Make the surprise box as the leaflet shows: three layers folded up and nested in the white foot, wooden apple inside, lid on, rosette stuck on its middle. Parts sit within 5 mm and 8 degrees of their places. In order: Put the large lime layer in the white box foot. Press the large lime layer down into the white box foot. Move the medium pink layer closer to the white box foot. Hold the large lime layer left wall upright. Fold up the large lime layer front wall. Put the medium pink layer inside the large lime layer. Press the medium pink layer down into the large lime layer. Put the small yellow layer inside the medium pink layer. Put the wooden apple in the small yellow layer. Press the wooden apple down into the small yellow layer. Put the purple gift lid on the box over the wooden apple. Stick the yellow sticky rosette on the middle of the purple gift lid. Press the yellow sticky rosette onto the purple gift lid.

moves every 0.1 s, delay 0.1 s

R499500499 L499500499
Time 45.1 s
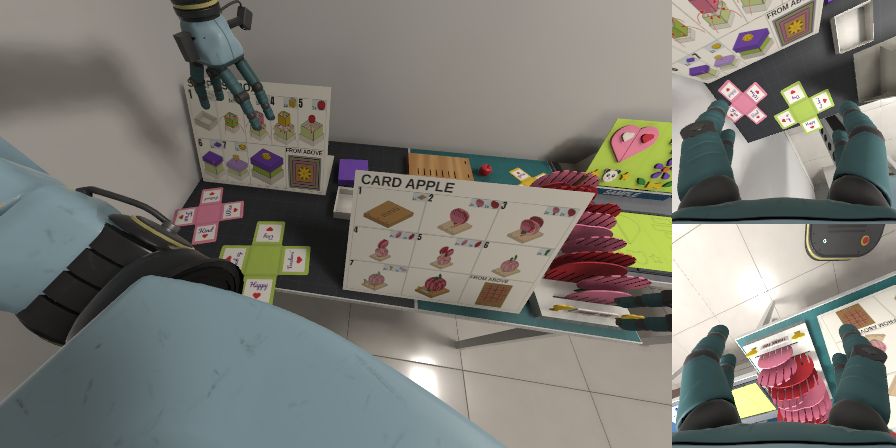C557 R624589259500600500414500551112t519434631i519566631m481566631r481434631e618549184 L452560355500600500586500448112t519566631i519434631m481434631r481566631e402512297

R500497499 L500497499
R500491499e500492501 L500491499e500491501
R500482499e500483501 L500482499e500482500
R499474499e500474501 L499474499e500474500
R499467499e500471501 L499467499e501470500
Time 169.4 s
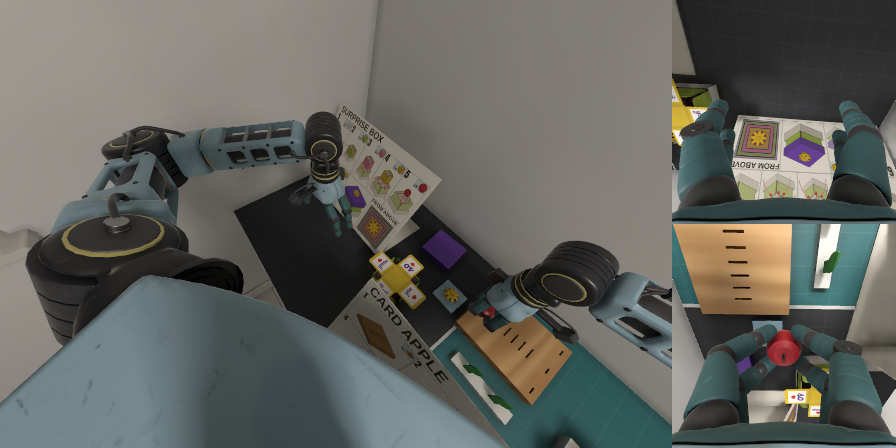C557 R579629279501600500419501441013t519485630i519515630m481515630r481485630e620560216 L494618336500600500437500578112t519566631i519434631m481434631r481566631e418568324

R438506534
R438505534501499501500e468511561
R439505533501499501500e464509557
R444505529
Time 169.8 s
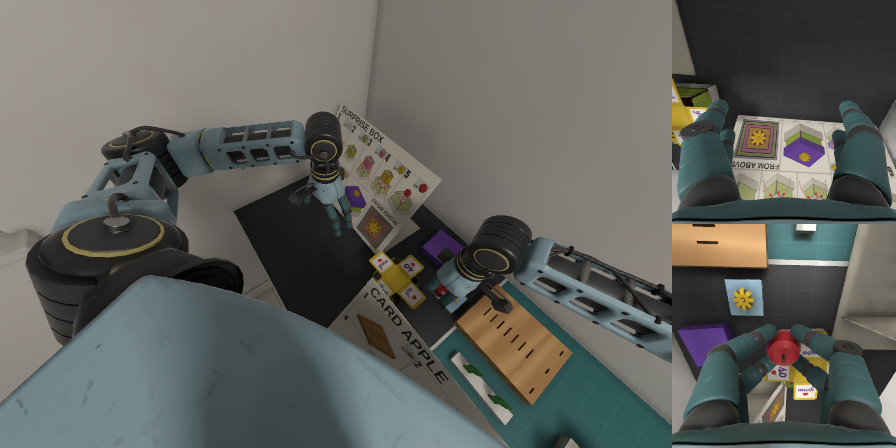C557 R559631290501600499420500441013t519485630i519515630m481515630r481485630e612565237 L494618336500600500437500578112t519566631i519434631m481434631r481566631e418568324

R452506525
R466511517
R479515511
R491513505
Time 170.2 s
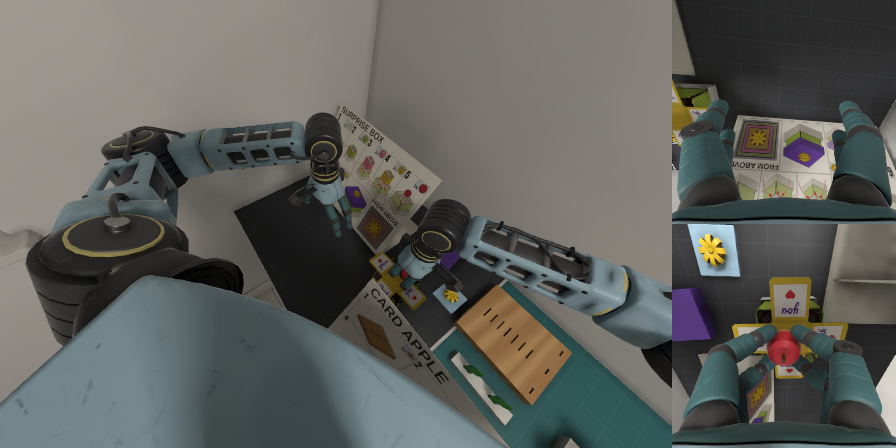C557 R542633299500600499420500440013t519485630i519515630m481515630r481485630e601568251 L494619336500600500437500578112t519566631i519434631m481434631r481566631e419568324

R497508501
hold
hold
hold
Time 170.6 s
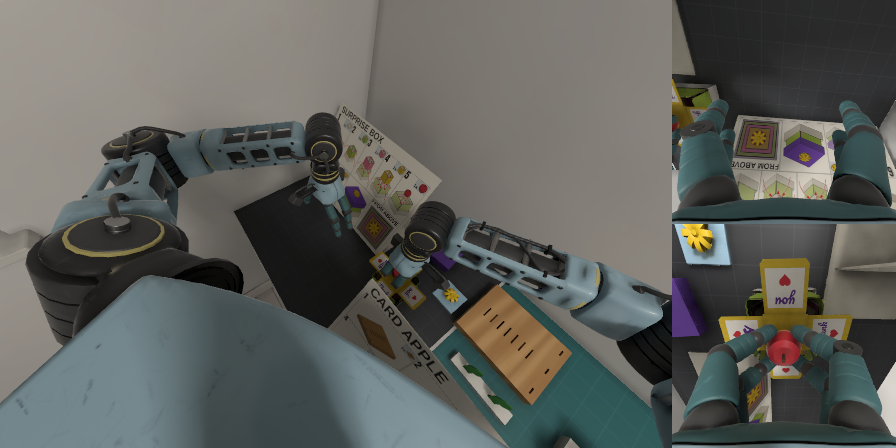C557 R540637301500600500420500440013t519485630i519515630m481515630r481485630e598570253 L494619336500600500437500578112t519566631i519434631m481434631r481566631e418568324

hold
hold
R501499498
R502499498
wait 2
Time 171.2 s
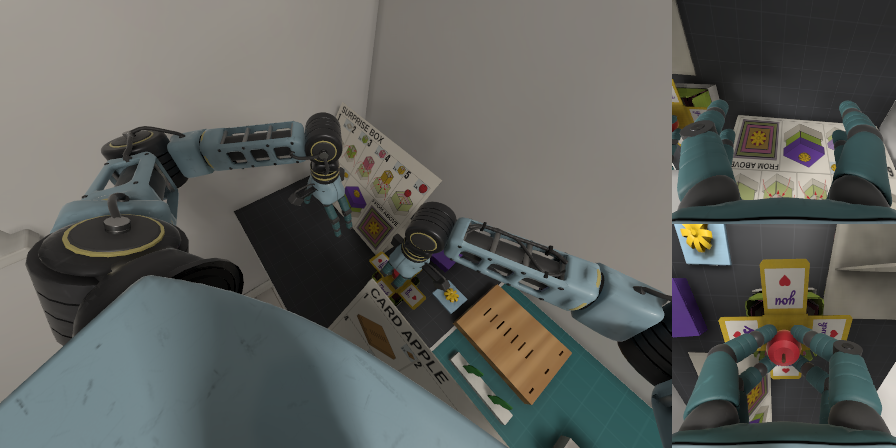C557 R540637301500600500420500440013t519485630i519515630m481515630r481485630e599570253 L494619336500600500437500578112t519566631i519434631m481434631r481566631e418568324

hold
R500504498
R500507497t499504499i501494498m501493498r501507498
R500507496t500501499i500498499m500498499r500502499
R500504497t500499500i500501500m500501500r500499500
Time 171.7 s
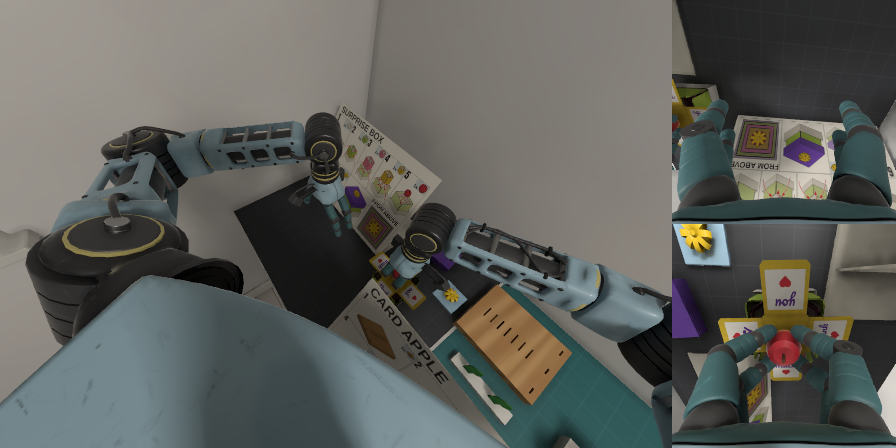C557 R540638300500600500420500440014t519485630i519515630m481515630r481485630e599570252 L494619336500600500437500578112t519566631i519434631m481434631r481566631e418568324

Rt500497500i500503500m500503500r500497500
Rt500495500i500505500m500505500r500495500
R500500499500499500500t500492500i500508500m500508500r500493500
Rt500494501i500507501r500493501
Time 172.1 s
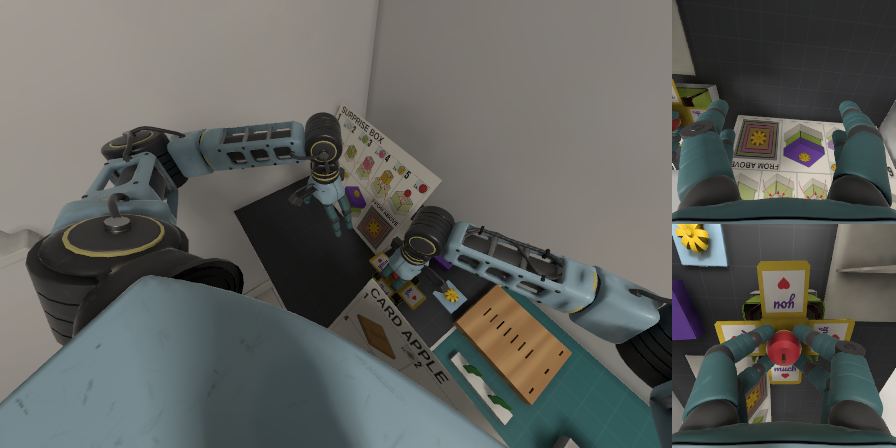C557 R540639300500600500420500440019t519483630i519517630m481517630r481483630e599571252 L494619336500600500437500578112t519566631i519434631m481434631r481566631e418568324

Ri500504501r500496501
R500498499m500502501
R500492498
R500485498t499504500i500495500m500496500r500505500
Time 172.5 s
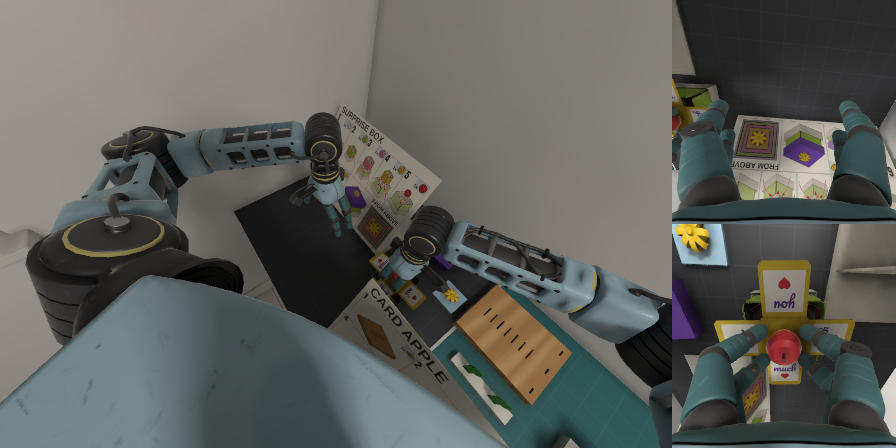C557 R540639300500600500420500439032t519476631i519524631m481524631r481476631e598571252 L494619336500600500437500578112t519566631i519434631m481434631r481566631e418568324

R501481499m500495500
R501481499t500505500i500495500m500495500r500505500
R500486499t500504500i500495500m500495500r500505500
Rt500504500i500495500m500495500r500505500
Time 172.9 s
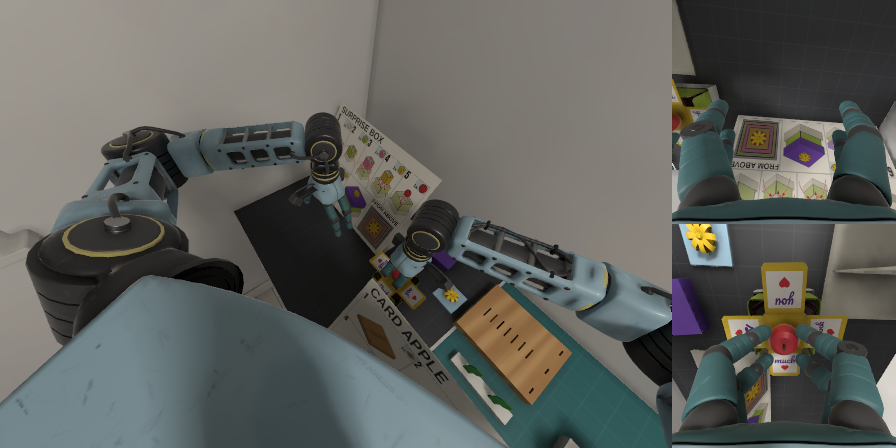C557 R540634300500600500420500439024t518480631i519520631m481521631r481480631e599568252 L494619336500600500437500578112t519566631i519434631m481434631r481566631e418568324

Rt500504500i500495500m500495500r500505500
Rt500504500i500495500m500495500r500505500
Rt500504500i500495500m500495500r500505500
Rt500504500i500495500m500495500r500505500
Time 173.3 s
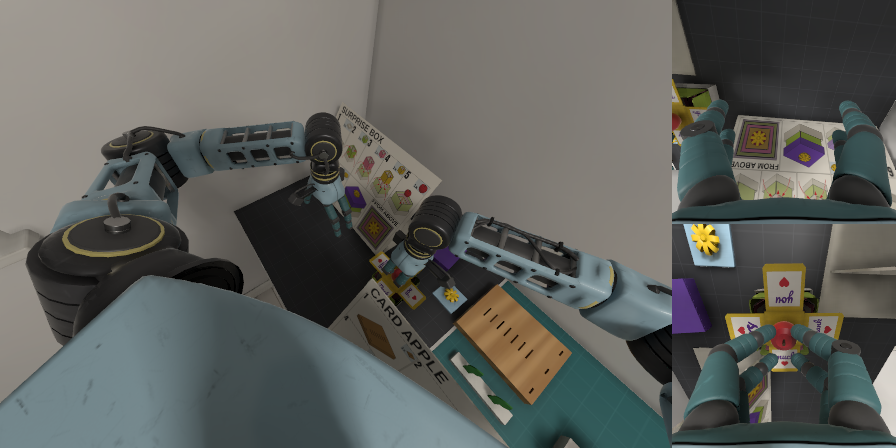C557 R540632300500600500420500439013t519485631i519514631m481515631r481486631e599568253 L494619336500600500437500578112t519566631i519434631m481434631r481566631e418568324

Rt500504500i500495500m500495500r500505500
Rt500504500i500495500m500495500r500505500
Rt500504500i500495500m500495500r500505500
R500502498t500504500i500496500m500495500r500504500
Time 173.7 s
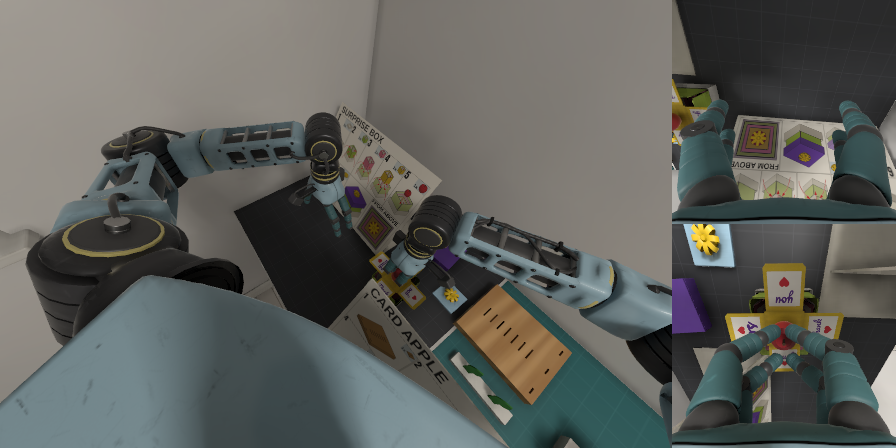C557 R540632300500600500420500439003t519490631i519508631m481509631r481492631e599568253 L494619336500600500437500578112t519566631i519434631m481434631r481566631e418568324

R500506498t500505500i500497500r500503500
R500510498t500502499i500496498m500496498r500504498
R500513499t500504498i500493497m500493497r500507497
R501515499t500505498i500491496m500491496r500510496
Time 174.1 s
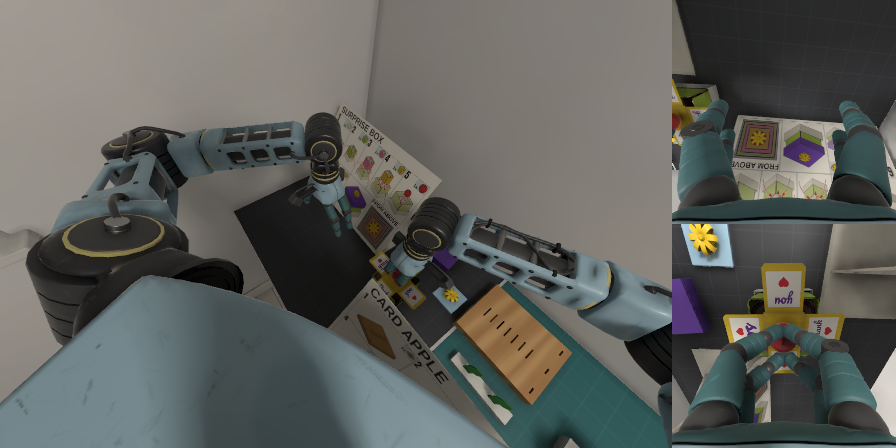C557 R540633300500600500420500439000t519493631i519506632m481507632r481493632e599568253 L494619336500600500437500578112t519566631i519434631m481434631r481566631e418568324

R501517498t500508497i500487494m500487494r500514494
R501521498t500509496i500485493m500485493r500515493
R500524499
R500526499
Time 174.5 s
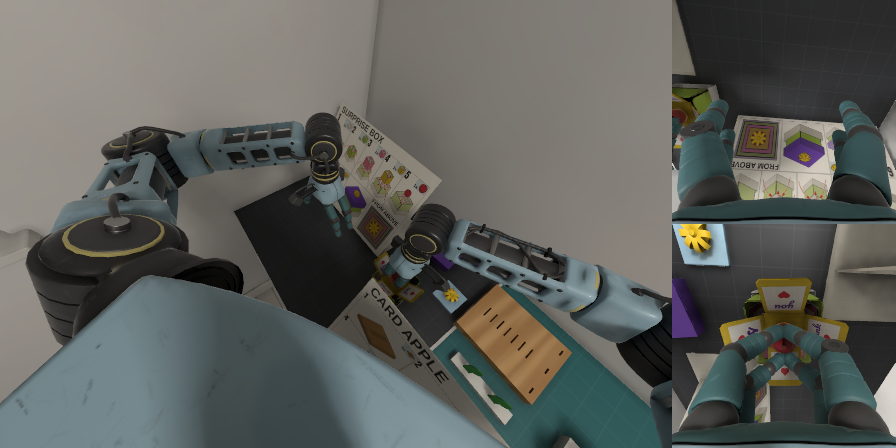C557 R540637300500600500420500439000t519494631i519505631m481506631r481495631e599571253 L494619336500600500437500578112t519566631i519434631m481434631r481566631e419568324

R500527498
R500525498m500486493
R500522498
R501518499
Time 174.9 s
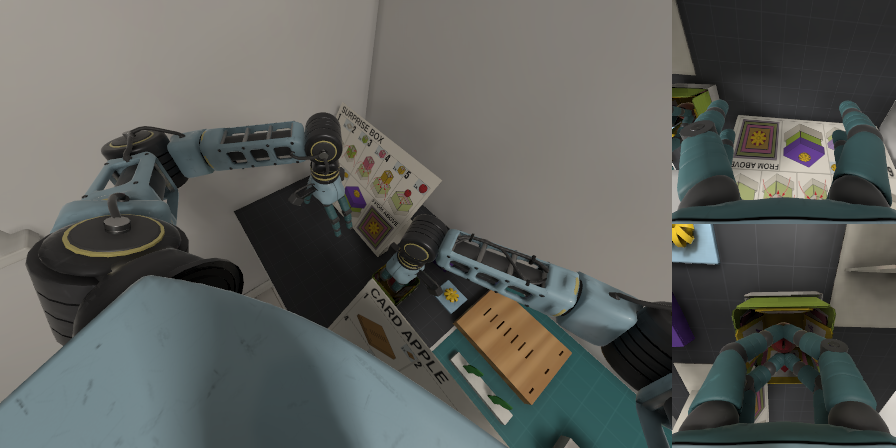C557 R540647300500600499420500439000t519494631i519505631m481506631r481495631e597575252 L494619336500600500437500578112t519566631i519434631m481434631r481566631e419568324

R501516499
R500512499
Rt500506497i500490495m500490495r500511495
R500497498t500502499i500495498m500495498r500505498e501496502
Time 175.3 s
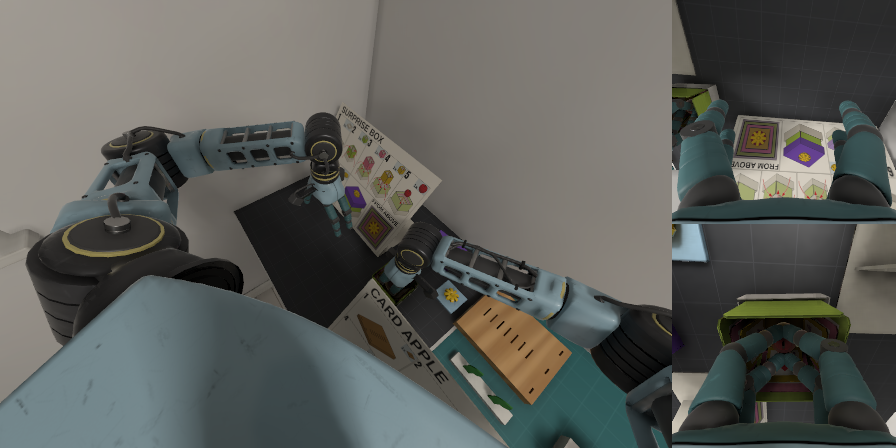C557 R540653300500600500420500439000t519494631i519505631m481506631r481495631e596577252 L494619336500600500437500578112t519566631i519434631m481434631r481566631e419568324

R501488498t500505498i500491496m500490496r500510496
R501475499t500508496i500487493m500486493r500514493
R501461499t500509496i500486493m500485493r500515493
R500454498
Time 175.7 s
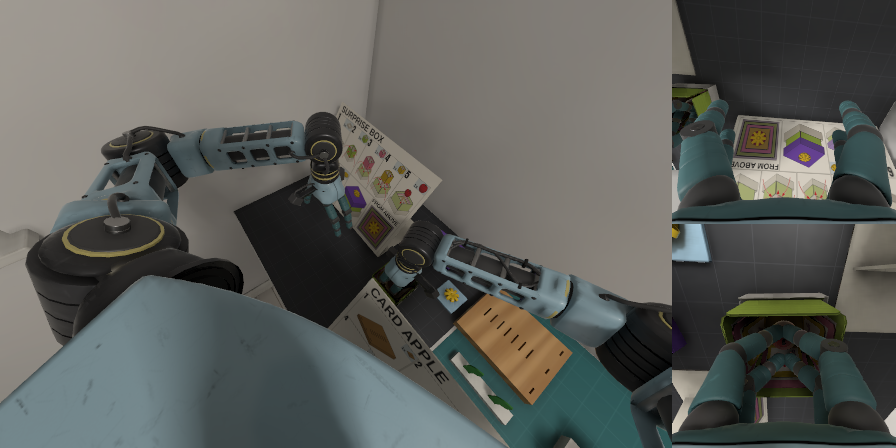C557 R540649300500600500420500439000t519493631i519505631m481506631r481495631e597575252 L494619336500600500437500578112t519566631i519434631m481434631r481566631e419568324

R500455498
R500463499t500504498i500491496m500490495r500510495
R500473499t500488501i500509501m500508500r500491500
R500482499t500474502i500531502m500530501r500469501
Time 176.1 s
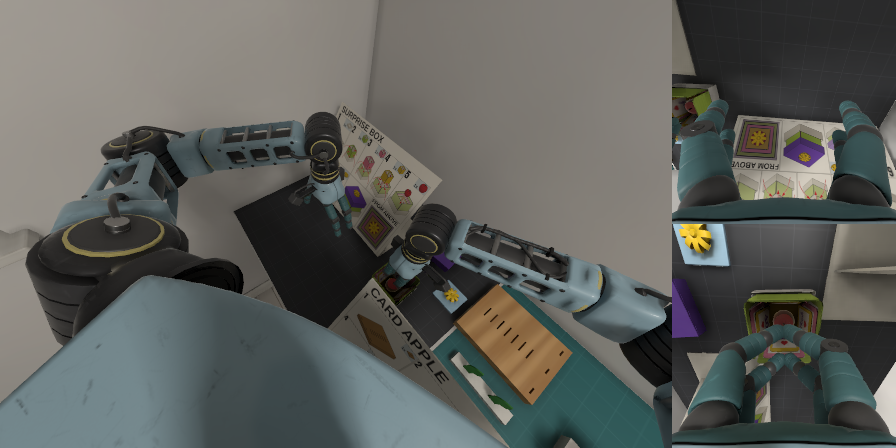C557 R540637300500600500420500439000t519494631i519505631m481506631r481495631e599569252 L494619336500600500437500578112t519566631i519434631m481434631r481566631e418568324

Rt500470501i500538500m500536500r500463500
Rt500475499
hold
Ri500506499
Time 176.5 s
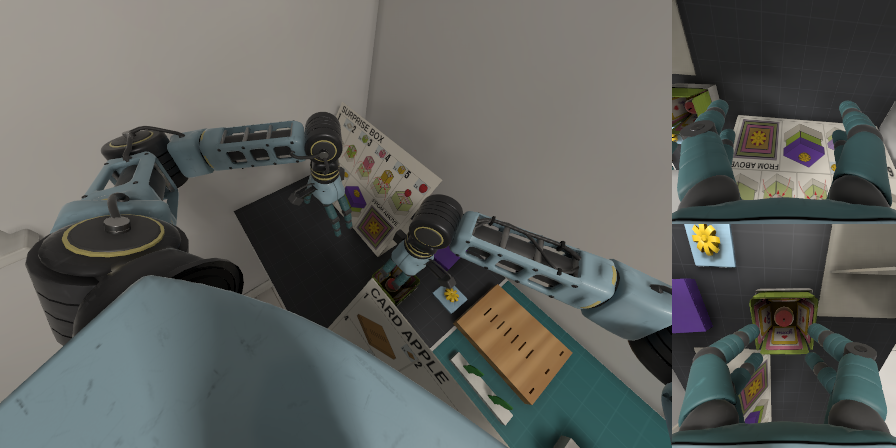C557 R540631300500600500420500439058t519463632i519537632m481537632r481463632e600567253 L494619336500600500437500578112t519566631i519434631m481434631r481566631e418568324

R500499499
R502499500t500494500i500506500m500506500r500494500
R511499506501500501500t500482500i500518500m500518500r500483500
R524500513502500501500t500480501i500522500m500522500r500478500
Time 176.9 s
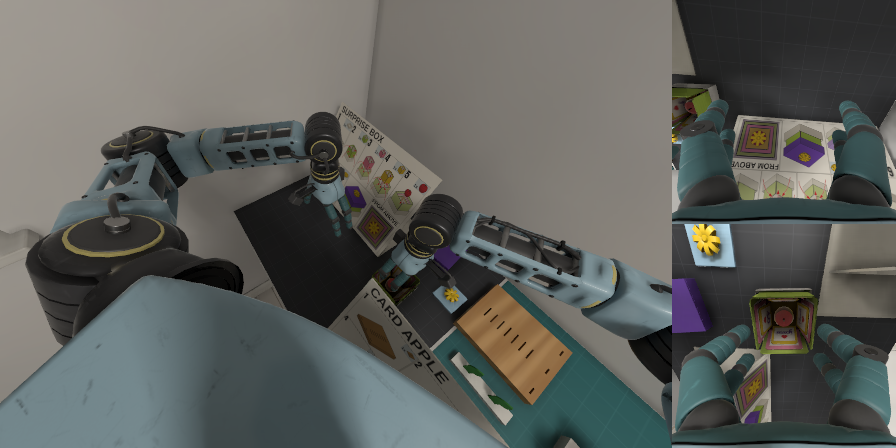C557 R540631300500600500420500439072t519456631i519544631m481544631r481456631e600567253 L494619336500600500437500578112t519566631i519434631m481434631r481566631e419568324

R538502522504499502500t500485499
R549506528505499503500t500492499m500509499
R555511532506499505500
R557515533507499505500e511501486
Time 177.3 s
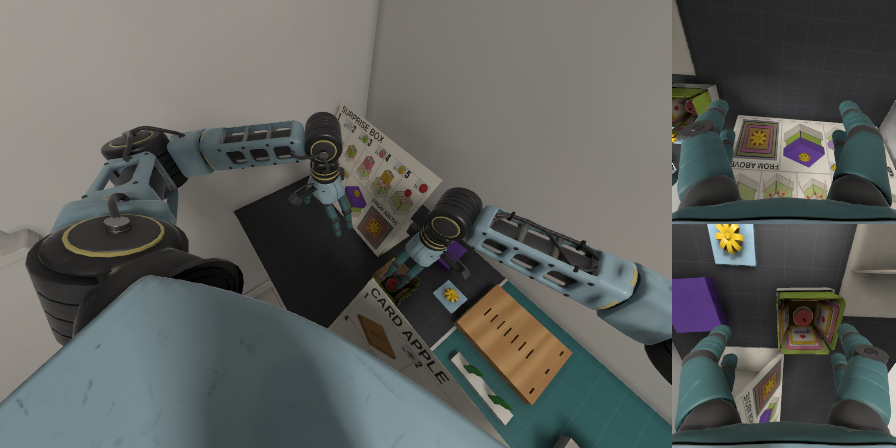C557 R550632306498600503421500439112t518436631i519565631m481565631r481435632e603567249 L494619336500600500437500578112t519566631i519434631m481434631r481566631e419568324

R557520533507498505500
R557523532507498504500
R555525532507498504500
R553525530507499504500
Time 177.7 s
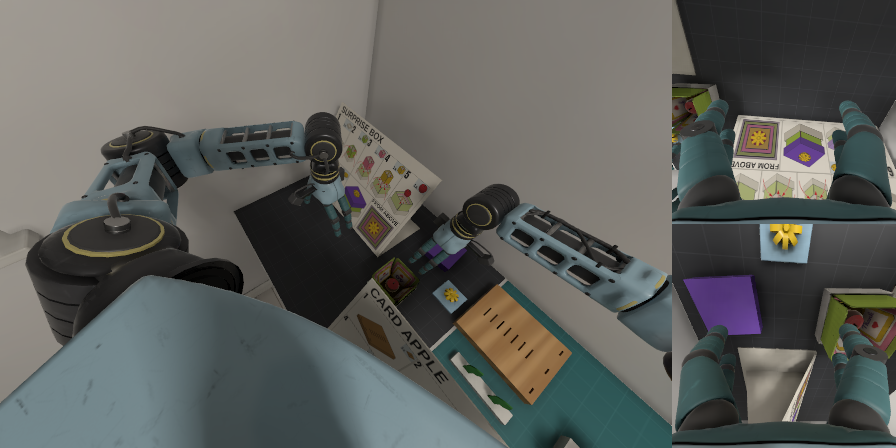C557 R567638318491599509422499437112t518434631i519566631m481566631r481434631e606568245 L494619336500600500437500578112t519566631i519434631m481434631r481566631e418568324

R545521526506499503500
R536517520505499502500
R522510512
R511505505
